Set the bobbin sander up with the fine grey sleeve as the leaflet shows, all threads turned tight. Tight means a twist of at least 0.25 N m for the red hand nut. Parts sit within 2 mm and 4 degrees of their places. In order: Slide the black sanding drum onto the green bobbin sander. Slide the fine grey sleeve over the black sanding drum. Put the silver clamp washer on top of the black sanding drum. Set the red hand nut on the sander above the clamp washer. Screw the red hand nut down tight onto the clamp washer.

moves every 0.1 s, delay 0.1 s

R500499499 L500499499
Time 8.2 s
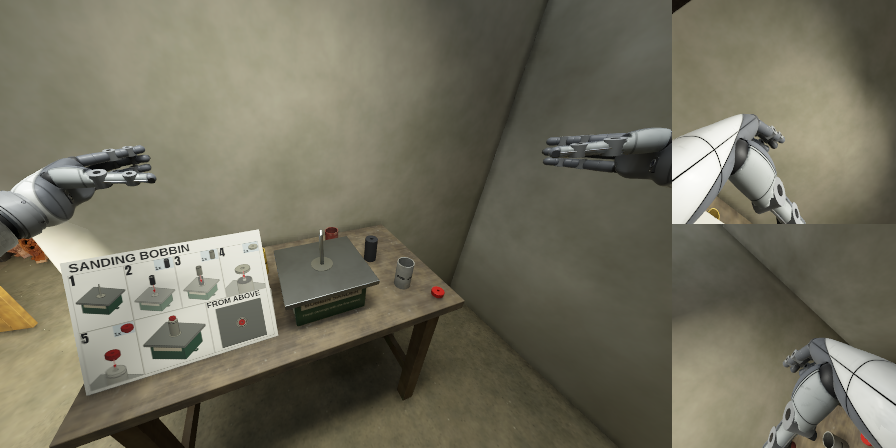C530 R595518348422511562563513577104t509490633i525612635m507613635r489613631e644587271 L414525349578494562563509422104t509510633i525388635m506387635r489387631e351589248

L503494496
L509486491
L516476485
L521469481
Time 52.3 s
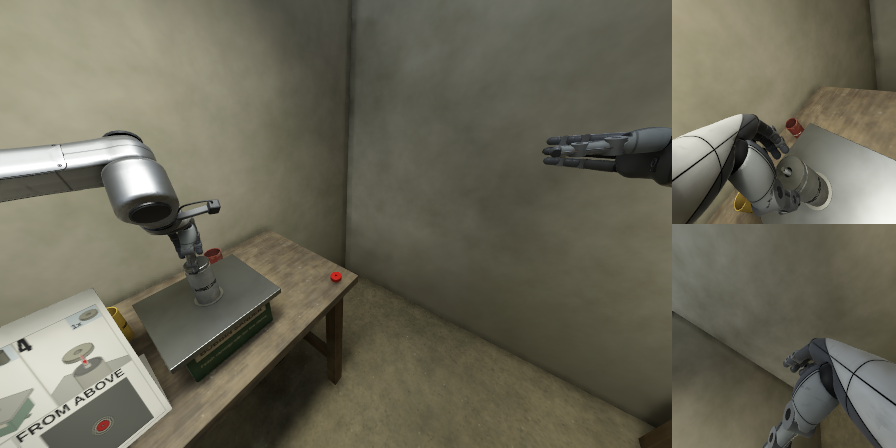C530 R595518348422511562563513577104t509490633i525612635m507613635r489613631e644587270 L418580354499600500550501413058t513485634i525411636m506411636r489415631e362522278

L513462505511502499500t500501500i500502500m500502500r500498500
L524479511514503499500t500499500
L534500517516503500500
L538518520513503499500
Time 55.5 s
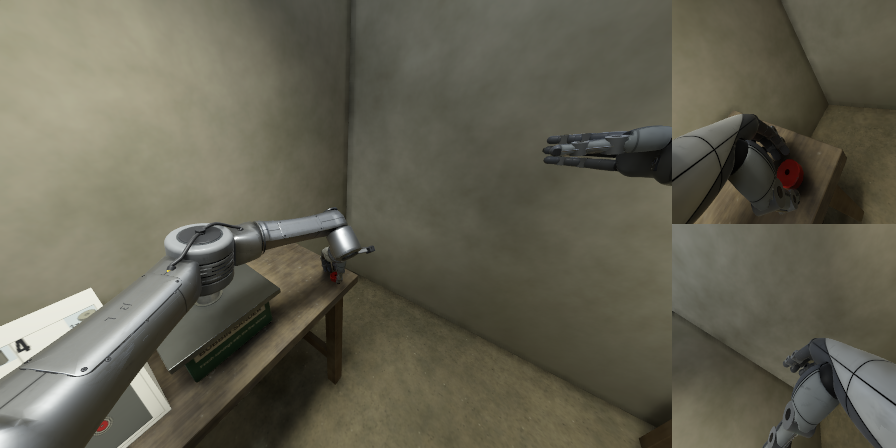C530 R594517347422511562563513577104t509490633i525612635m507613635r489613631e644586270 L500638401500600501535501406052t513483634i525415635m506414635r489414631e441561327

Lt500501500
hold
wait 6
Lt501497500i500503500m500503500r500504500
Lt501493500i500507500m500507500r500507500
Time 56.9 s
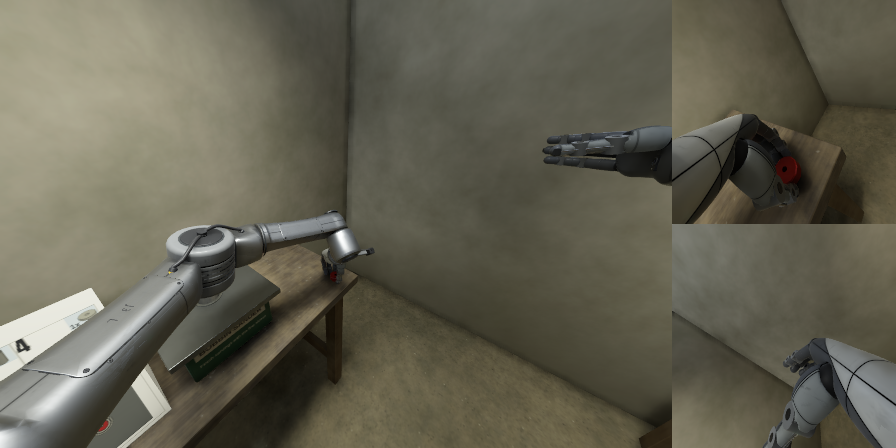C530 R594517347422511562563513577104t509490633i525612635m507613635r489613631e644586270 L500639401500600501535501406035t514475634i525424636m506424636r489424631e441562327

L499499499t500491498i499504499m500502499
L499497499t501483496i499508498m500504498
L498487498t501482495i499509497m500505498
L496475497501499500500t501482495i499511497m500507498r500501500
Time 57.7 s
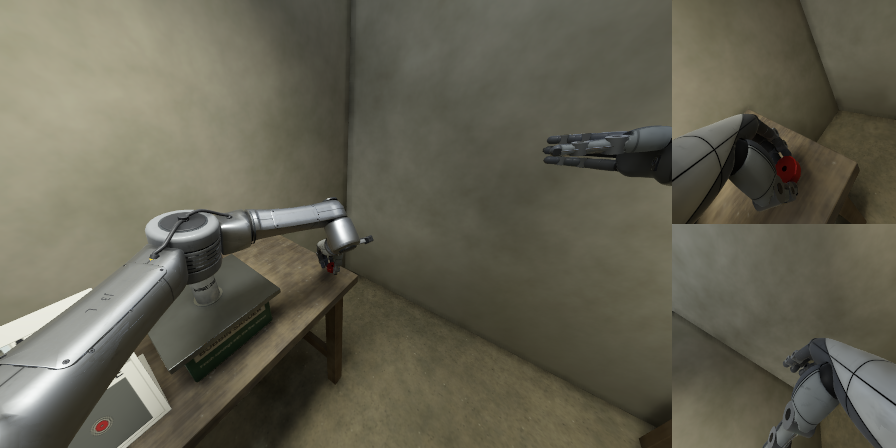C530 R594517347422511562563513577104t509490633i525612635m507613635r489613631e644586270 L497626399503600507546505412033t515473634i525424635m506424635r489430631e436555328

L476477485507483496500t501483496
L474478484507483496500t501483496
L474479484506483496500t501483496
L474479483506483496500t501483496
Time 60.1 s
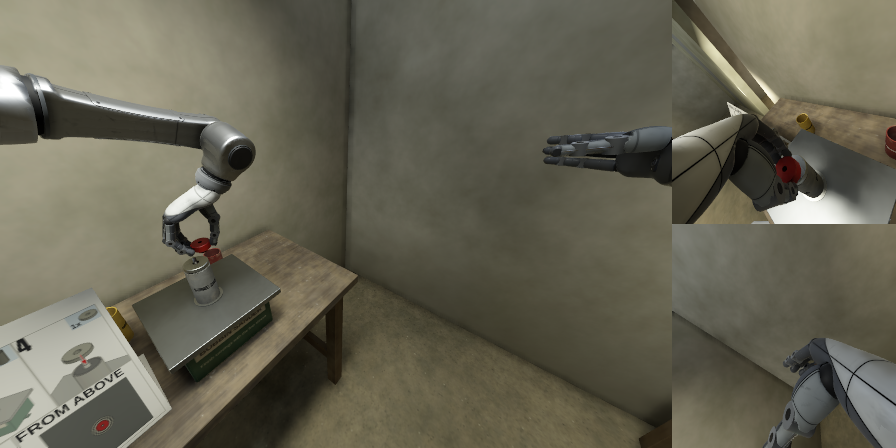C530 R594517348422511562563513577104t509490633i525612635m507613635r489613631e644587271 L421573356499600503589499545033t515474634i525424635m506425635r489430631e398500300

L488501493497495500500t501483496
L496500497t501483496
Lt501483496
Lt501483496
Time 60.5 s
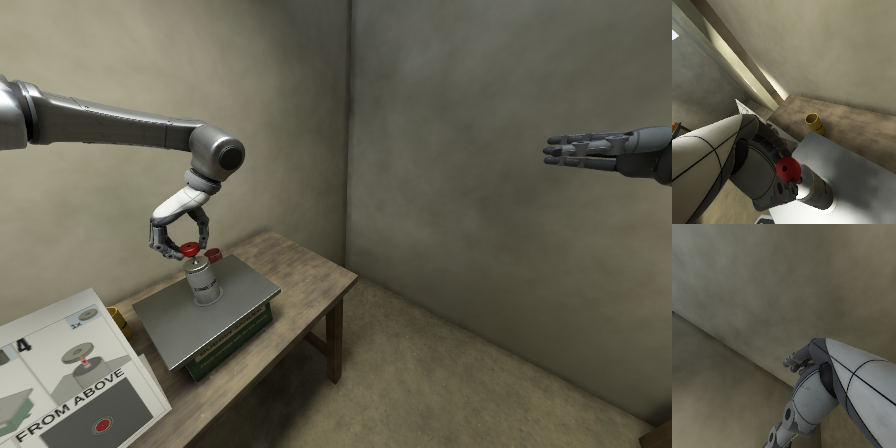C530 R595517347422511562563513577104t509490633i525612635m507613635r489613631e644587270 L417574354499600500586501550033t515474634i525424635m506425635r489430631e395501299

Lt501483496
Lt501483496
Lt501483496
L499500498t501483496
Lt501483496i498511497
Lt501483496
Lt501483496
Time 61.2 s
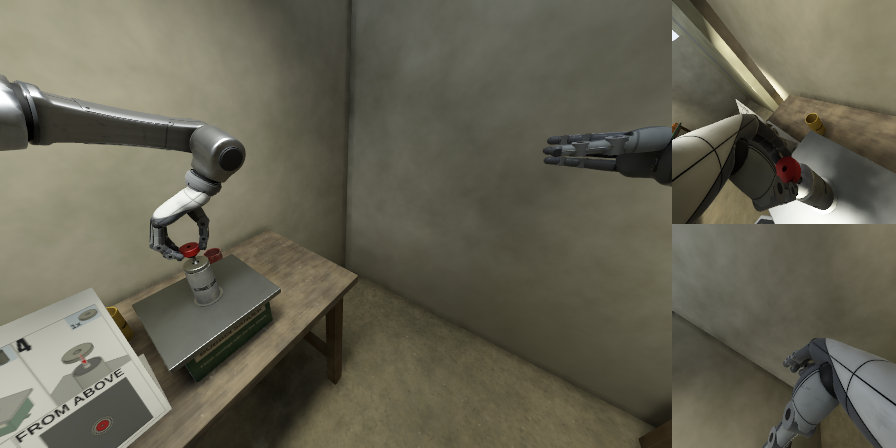C530 R595518347422511562563513577104t509490633i525612635m507613635r489613631e644587270 L417574354499600499586501550033t515474634i525424635m506425635r489430631e395501299

Lt501483496
L499500500t501483496
L501500500499500500500t501483496
L502502500499500501500t501483496
L501503500t501483496
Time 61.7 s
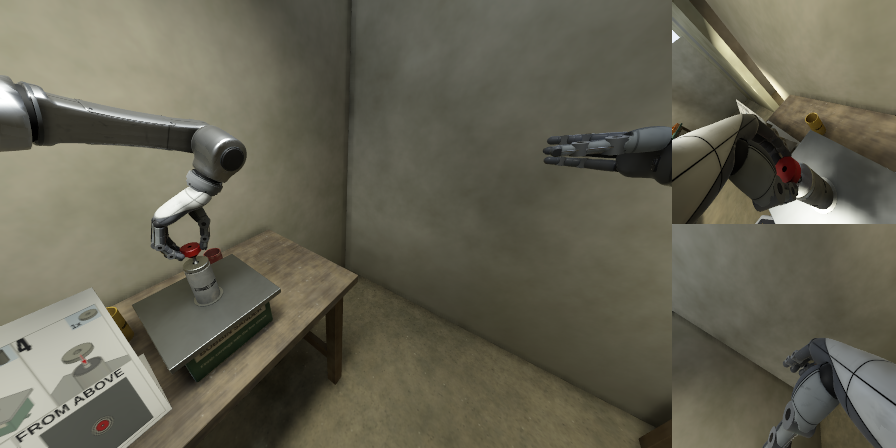C530 R595517347422511562563513577104t509490633i525612635m507613635r489613631e644587270 L418574354499600498586502550033t515474634i525424635m506425635r489430631e395501299

L499504499500500500500t501483496
L498505498t501483496
L499506499t501483496
L499500499t501482496
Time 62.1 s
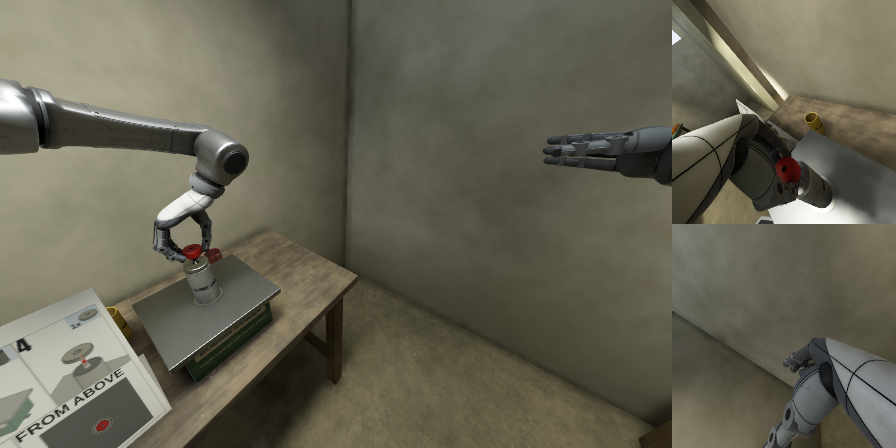C530 R595518347422511562563513577104t509490633i525612635m507613635r489613631e644587271 L418576355498600499586502550033t515474634i525425635m506425635r489430631e396502300

Lt500482496m500505499
Lt500482496
Lt500482496
Lt500482496
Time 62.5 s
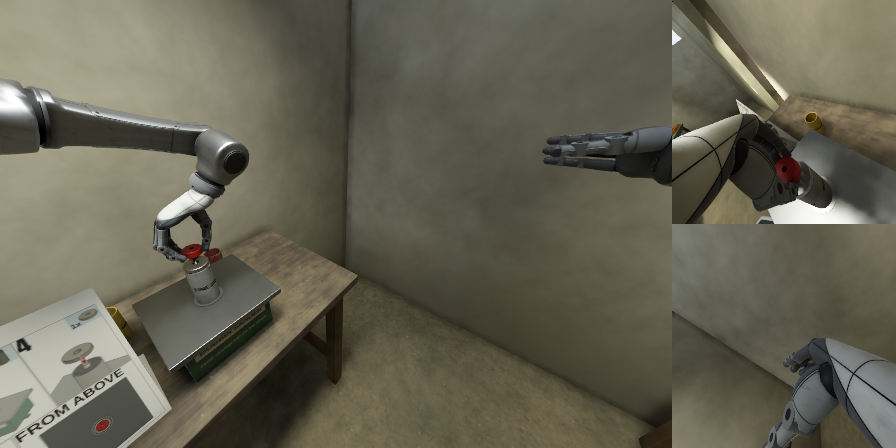C530 R595518348422511562563513577104t509490633i525612635m507613635r489613631e644587270 L418575355498600498586502550033t515474634i525425635m506425635r489430631e396502300

Lt500482496
Lt500482496
L499499499t500482496
L499497499t500482496
L498496498t500482496
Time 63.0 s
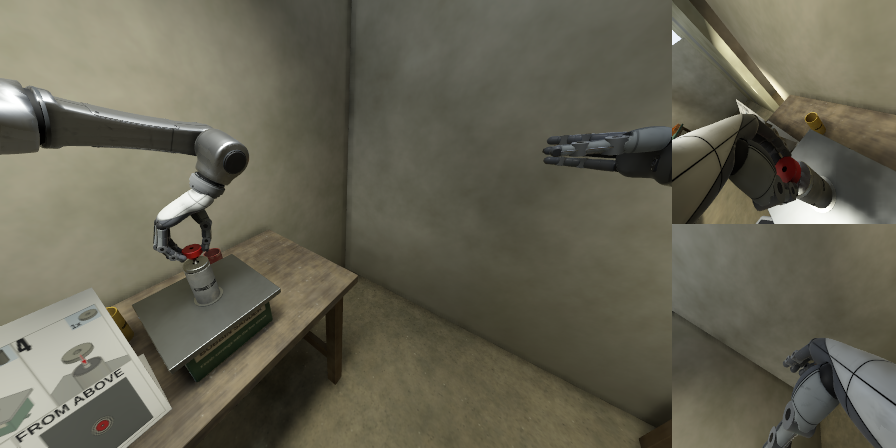C530 R595518348422511562563513577104t509490633i525612635m507613635r489613631e644587270 L418575355498600498586502550033t515474634i525425635m506425635r489430631e396502300

L498497497501500499500t500482496
L499500498t500482495
L499503499500500499500t500482495
L499505499t500483495
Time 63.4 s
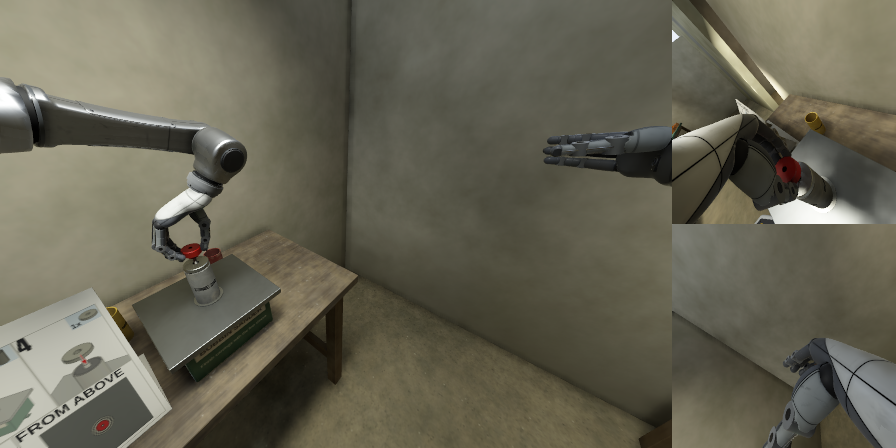C530 R595517347422511562563513577104t509490633i525612635m507613635r489613631e644587271 L418575354499600499586501550033t515474634i525424635m506425635r489430631e395502300

L499506499t500483496
L499506499t500483496
L499505499t500483496
L499503499t500483496
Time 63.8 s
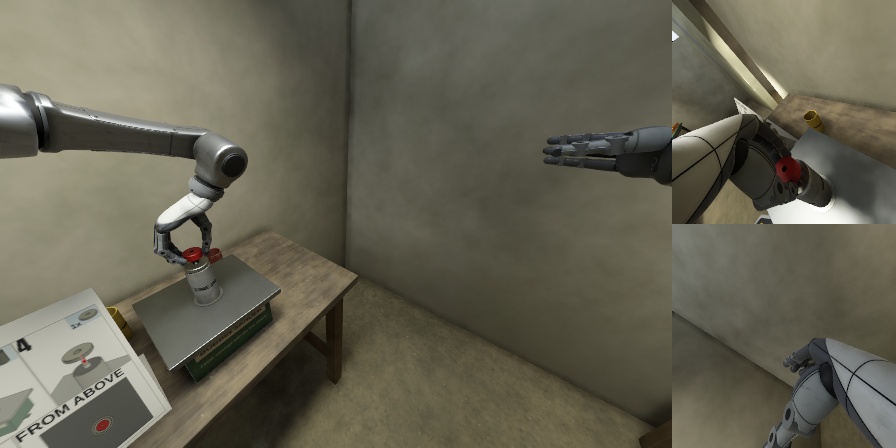C530 R595518348422511562563513577104t509490633i525612635m507613635r489613631e644587270 L417578354500600498586501550033t515474634i525424635m506425635r489430631e395503300

L499501499t500483496
Lt500483496
Lt500483496
Lt500483496
L499500499500512500500t500482495m501507498
L499500499500531500500t500482495i499512497
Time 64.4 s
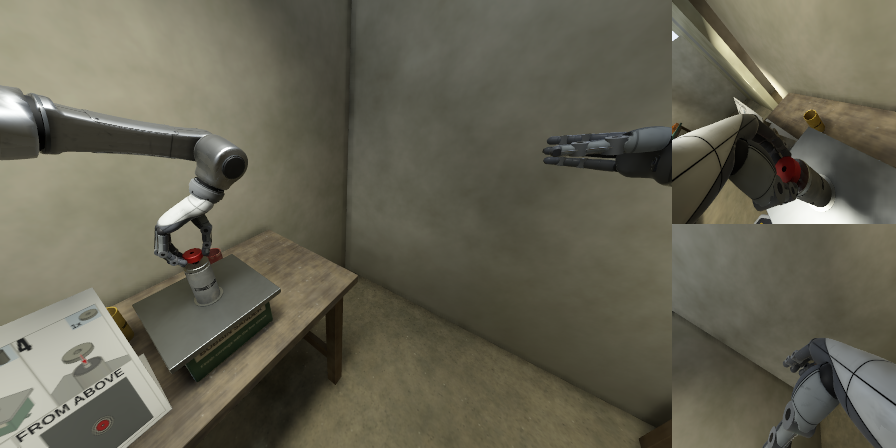C530 R595518348422511562563513577104t509490633i525612635m507613635r489613631e644587271 L417578354500600498587501548033t515474634i525424635m506425635r489430631e395503301

L499500498501543500500t500482495
L499500498501546500500t499482495e483490478
L499500498500546500500t500481495
L499500498500546500500t500481495
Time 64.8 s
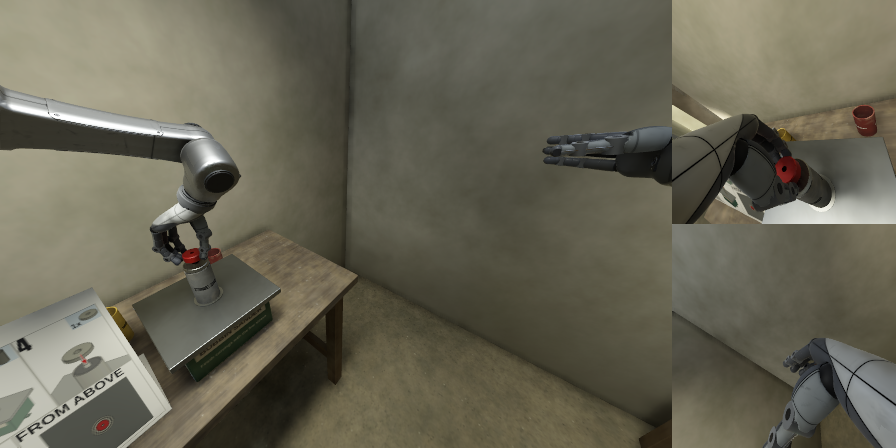C530 R594517348422511562563513577104t509490633i525612635m507613635r489613631e644587271 L417578354499600499599501487033t515474634i525425635m507425635r489430631e389499293

L499500498500546499500t500481495
L498500498500546499500t500481495e467506467
L498500498500547499500t500482495
L498500498500546499500t500481495
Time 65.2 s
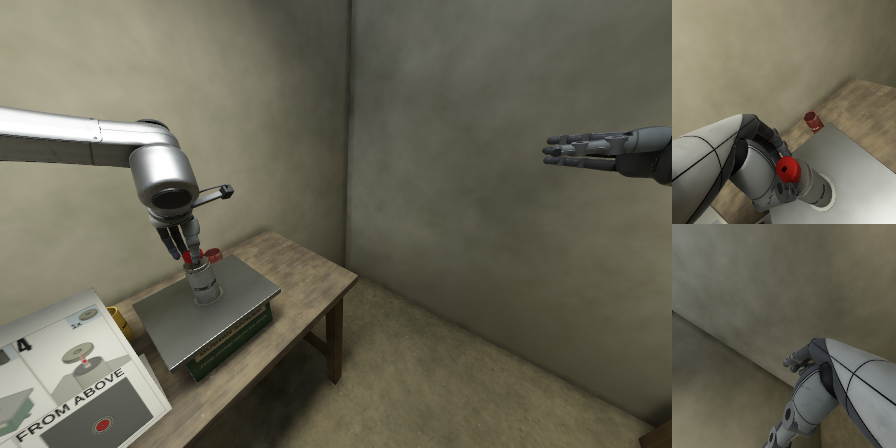C530 R595518348422511562563513577104t509490633i525612635m507613635r489613631e644587271 L418578354498600499567501426033t515474634i525425635m507425635r489430631e376500280

L498500498501546499500t500481495
L498500497501546499500t500482496i498511498e473521468
L497500498500534499500t500492498i499505499m500503499
L497500499500515498500t500501500i500501500m500501500
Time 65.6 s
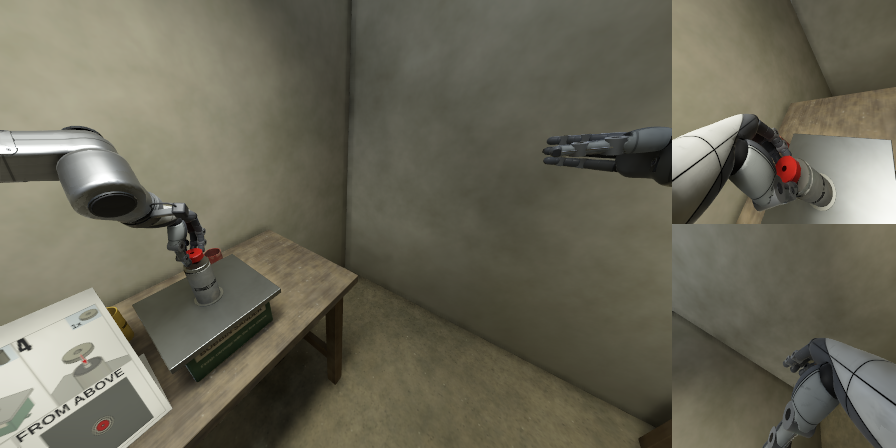C530 R595517348422511562563513577104t509490633i525612635m507613635r489613631e644587271 L418578353498600501506501400033t515473634i525424635m507424636r489430631e363508266

L498500499500503498500i500500499m500500499r500499500
Lt500501500m500499500
L499501498499486499500t500501500i500499500m500499500r500498500
L499500499499465499500t500502500m500499500r500498500
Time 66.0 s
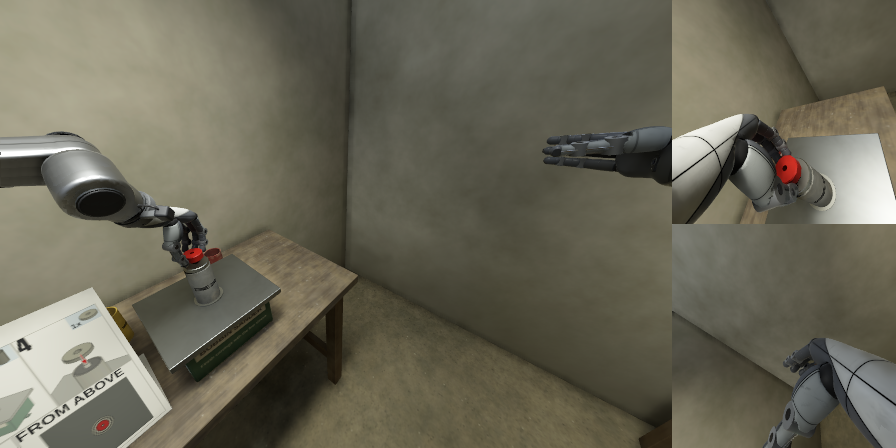C530 R595517348422511562563513577104t509490633i525612635m507613635r489613631e644587271 L417578353499600501501501400037t514475634i526422635m507423635r489429631e361510263

L500499500500450500500t499504500i500497500m500495500r500494500e530476534
L501499500500445501500i499496500r500492500
L501498500500444502500i499497500r500491500
L500499500500444502500i499500500e543487545
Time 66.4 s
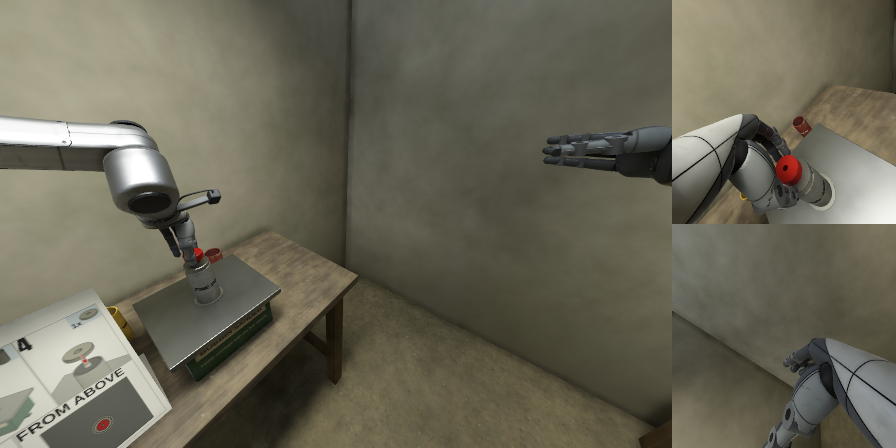C530 R595517348422511562563513577104t509490633i525612635m507613635r489613631e644587271 L417578354500600500567500425045t514479634i525418635m507418636r489422631e371502275

L499500499499444501500t500501500i500501500
L499499499499444501500
L499500499499444501500e533506535
L499500499499444501500
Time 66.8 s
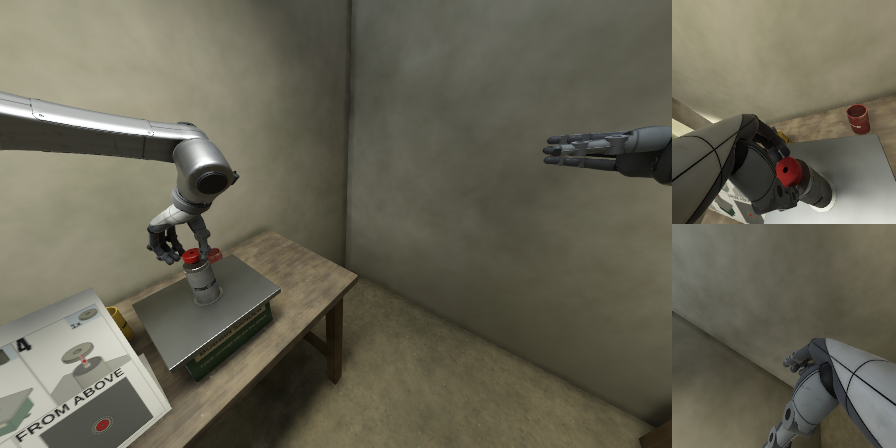C530 R595517348422511562563513577104t509490633i525612635m507613635r489613631e644587271 L417578354500600500600500499046t514480634i525419635m507418636r489418631e386500291

L500499499499444501500
L499500499499444500500
L499500499499445500500e507519517
L499500499500445500500
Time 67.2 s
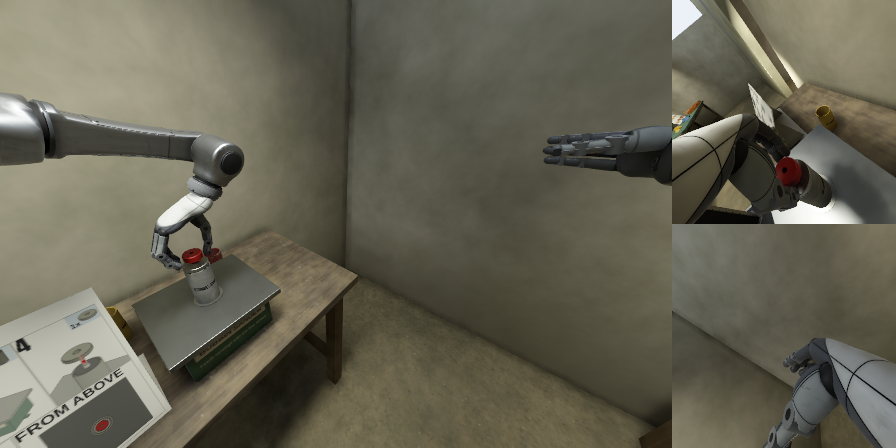C530 R594517347422511562563513577104t509490633i525612635m507613635r489613631e644586270 L417578353500600499568501574046t514480634i525419635m507418636r489418631e394506301

L499499499500444500500
L498500499499444500500
L498500499500445499500e481513494
L499500499500445499500
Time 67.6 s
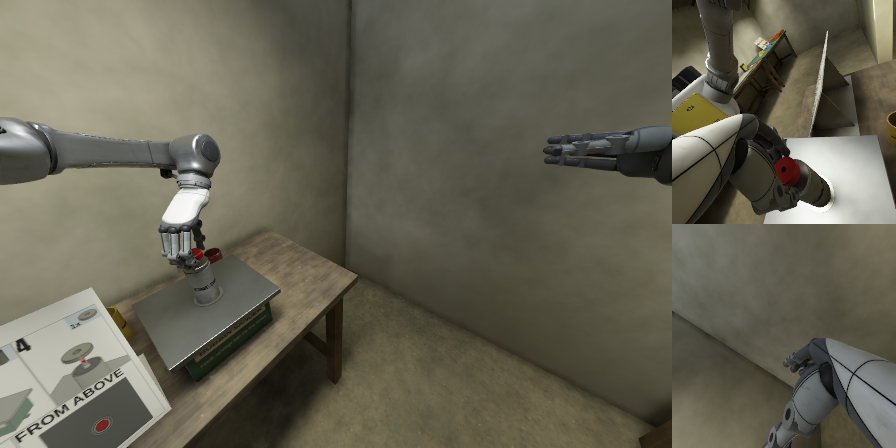C530 R595517347422511562563513577104t509490633i525612635m507613635r489613631e644587270 L417578354500600499492501600046t514480634i525419635m507418636r489418631e391513303

L499498498500444499500t500497500i500503500m500504499r500504500
L499499498500444499500t501496500i500504500m500506499r500505500e469500471
L498499499500456498500t501496500i500504500m500505500r500505500
L499498499500478498500t501497500i500504500m500504500r500505500
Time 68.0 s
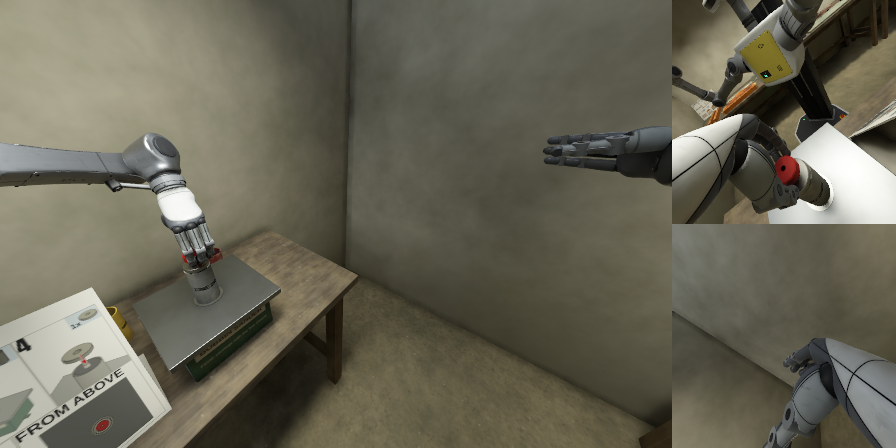C530 R595517347422511562563513577104t509490633i525612635m507613635r489613631e644587270 L417579354500600500422500563039t514477634i525422635m507422635r489422631e379514294

Lt500497500i500504500m499500500r500505500
Lt500497500i500499500
Lt500498500i500502500m500502500r500502500
L499499499501512500500t500491498i499507498m500504499
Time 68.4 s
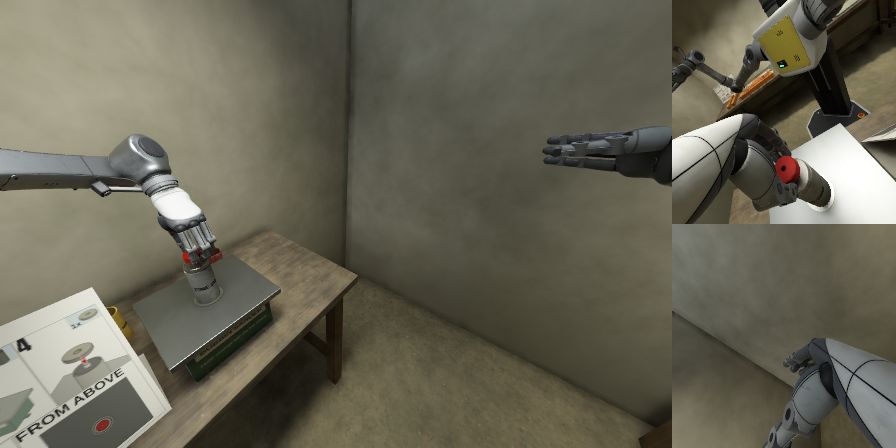C530 R595517348422511562563513577104t509490633i525612635m507613635r489613631e644587270 L417578354501600500416501554037t514475634i525422636m506422635r489427631e376514291

L499499499501534500500t501488497i499510498m500505499
L500500499500550500500t500489497e532502532
L500500499499555500500t500488497i499509498m500506498
L500499499500555501500t501486497i499510498
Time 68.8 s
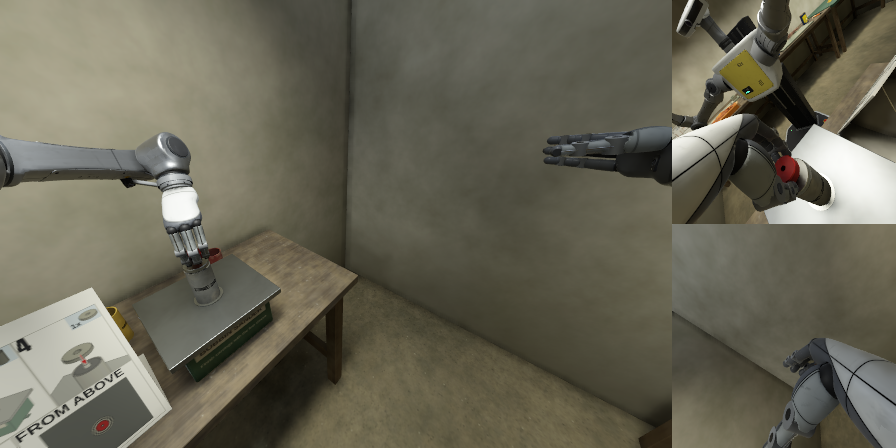C530 R595518348422511562563513577104t509490633i525612635m507613635r489613631e644587270 L417579354502600500456501590034t515473633i525424635m506423635r489428631e383515298

L500499499500555501500t501483496i499511497m500506498
L500499498500555502500t501483496e524487510
L499499498500556502500t501482496i498511498m500507499r500502500
L499499498500556501500t501481496
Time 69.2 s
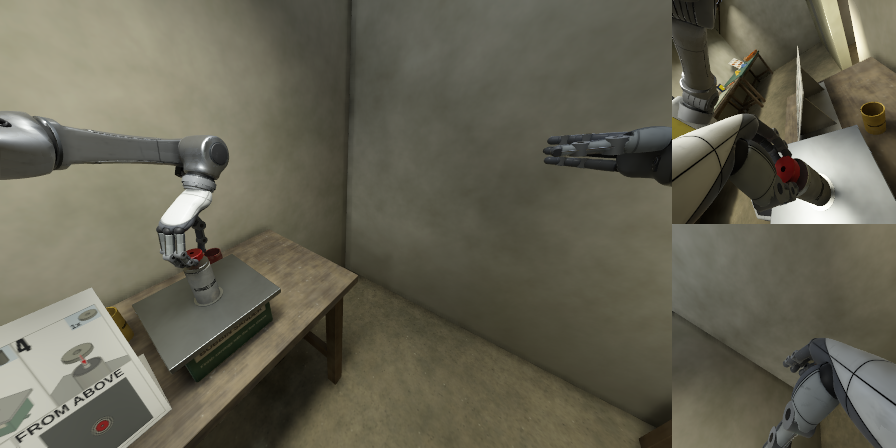C530 R595518347422511562563513577104t509490633i525612635m507613635r489613631e644587270 L417579354501600499536500593033t515474634i525425635m506424635r489428631e393511304

L499499498500555501500t501481496e504482491
L499499498500555501500t501481495m501505498
L498499498500555501500t501480495
L498500498500555501500t501480495
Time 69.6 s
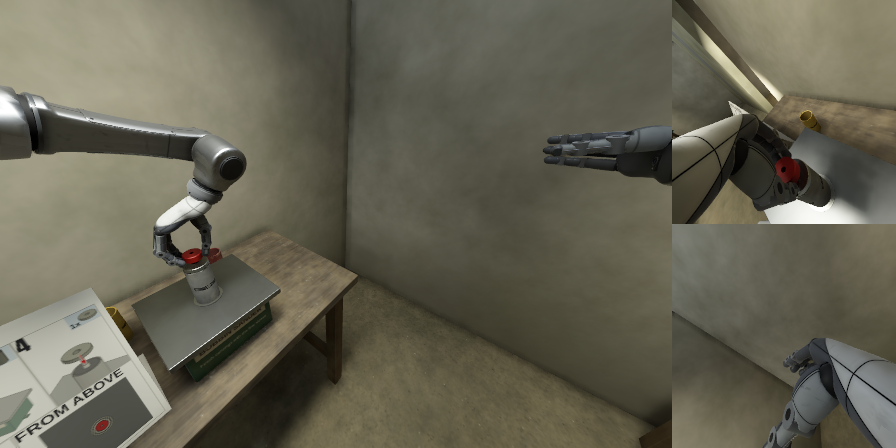C530 R594517347422511562563513577104t509490633i525612635m507613635r489613631e644587270 L417578354500600499593501536033t515474634i525425635m506424635r489430631e393503299

L498500498501555500500t501481495i499510497e477490473
L498499498501555500500t501481495
L497500498500555500500t501481495
L497500498500555500500t501480495e462508461
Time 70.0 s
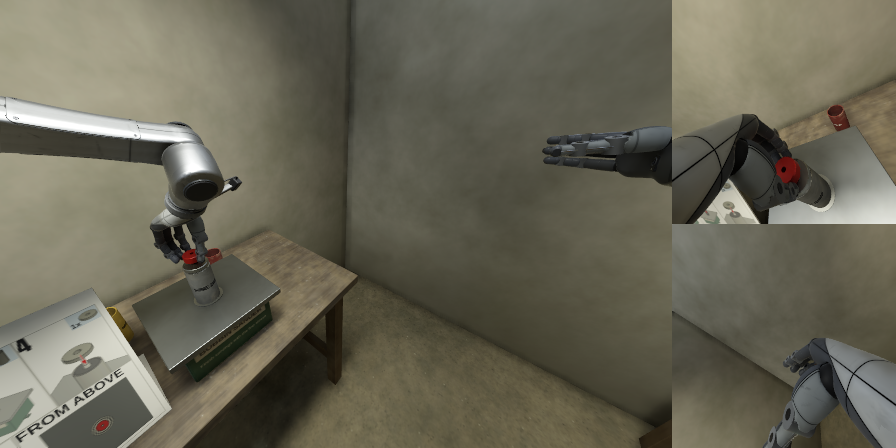C530 R594518347422511562563513577104t509490633i525612635m507613635r489613631e644587271 L417579354499600499590501455033t514474634i525426635m507424635r489430631e383499288

L497499498501556499500t501480495
L497500498501555499500t501480495
L497500498501555499500t501480495
L497499499501543499500t500490498i499505499m500503499e477518473
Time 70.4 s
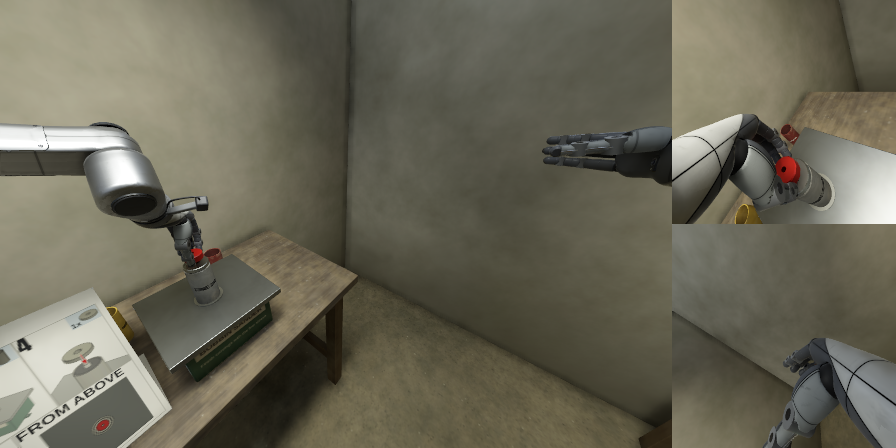C530 R594517348422511562563513577104t509490633i525612635m507613635r489613631e644587271 L418579354498600499527500404033t515474634i525425635m507424635r489430631e367505271

L497499500502521499500t500501500i500501500m500501500
Li499500500m500499500r500499500
Lt500501500i500499500
L498500499500488499500m500498500r500498500
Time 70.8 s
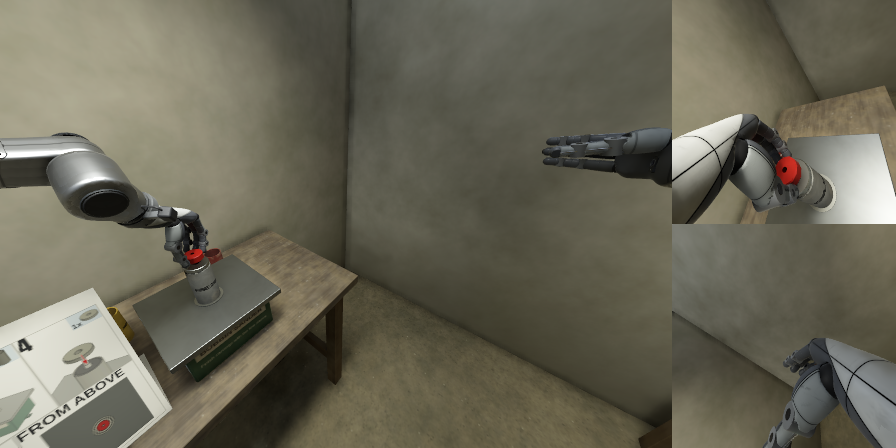C530 R595518348422511562563513577104t509490633i525612635m507613635r489613631e644587271 L417579354498600501498501400037t514477634i525424635m507424635r489429631e361510264

L498500498500467499500i500499500r500498500
L500499499500452500500t499504500i500496500m500495500r500495500e528479532
L501498500500446501500i500495500m500496500r500492500
L501499500500445501500i500496500r500491500e542481545
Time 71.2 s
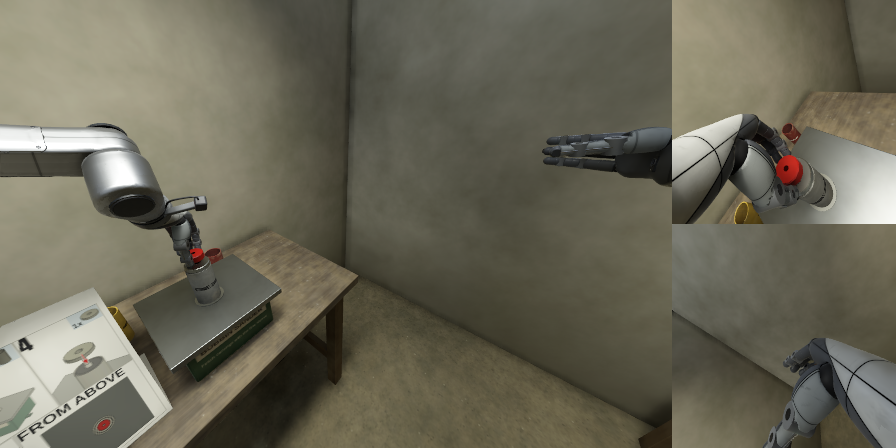C530 R595517348422511562563513577104t509490633i525612635m507613635r489613631e644587271 L417579354500600500548500412043t514479634i525421635m507420635r489425631e367505271

L501499499500444501500t500501500
L500499499500444501500
L499500499499444501500t500499500e538500539
L499500499499445501500
